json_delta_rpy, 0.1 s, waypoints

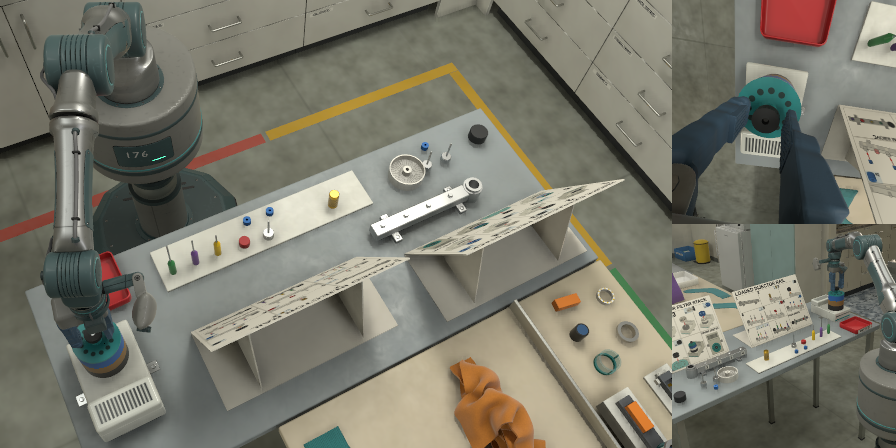R 720 -128 180, -1 0 -100, -7 100 0, 43. Base. Camera 1268 51 1444, -46 22 -86, 28 96 9

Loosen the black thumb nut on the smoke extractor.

{"arm": {"position": {"x": 14.3, "y": -4.8, "z": -0.1}, "rotation": {"roll": 0.0, "pitch": -0.5, "yaw": -42.6}}, "base": {"forward": -0.3, "left": 0.0, "turn_left": 0.0}}
